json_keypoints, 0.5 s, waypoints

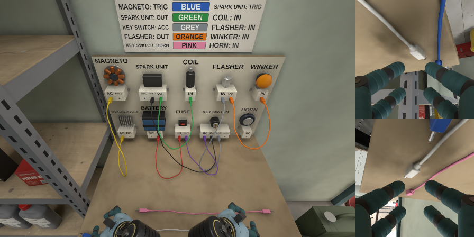R 323 -202 871, 36 -62 -70, 86 51 0, 23, tips 18 -19 131, 19 20 131, -19 19 131, -19 -20 131. L 311 219 871, 34 63 -70, -88 48 0, 23, tips 18 20 131, 19 -20 131, -19 -20 131, -19 19 131. Base. Head 0 41. Camera 135 0 1461, 76 0 -65, 0 -100 0
{"right": {"points": [279.8, -128.2, 955.2, 304.7, -213.1, 871.3, 341.7, -191.2, 871.2], "thumb": [18.2, -19.4, 130.9], "index": [18.6, 19.8, 131.0], "middle": [-18.6, 19.5, 131.1], "ring": [-18.6, -19.6, 130.7]}, "left": {"points": [270.4, 143.8, 954.2, 292.3, 229.7, 870.5, 330.5, 209.0, 870.5], "thumb": [18.3, 19.9, 130.8], "index": [18.6, -19.8, 131.0], "middle": [-18.6, -19.6, 130.8], "ring": [-18.6, 19.5, 131.2]}, "base": [0.0, 0.0, 0.000], "head": [0.001, 0.714]}

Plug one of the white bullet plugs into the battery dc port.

{"right": {"points": [280.7, -126.0, 921.8, 306.4, -219.1, 847.4, 344.6, -198.4, 847.3], "index": [18.6, 19.7, 130.9], "middle": [-18.6, 19.7, 131.2], "ring": [-18.6, -20.1, 130.8]}, "left": {"points": [271.6, 141.2, 922.2, 293.7, 235.2, 847.7, 332.8, 216.1, 848.0], "thumb": [18.2, 20.5, 131.1], "index": [18.6, -20.0, 131.3], "middle": [-18.6, -19.1, 131.4], "ring": [-18.6, 18.8, 131.2]}, "head": [0.003, 0.713]}
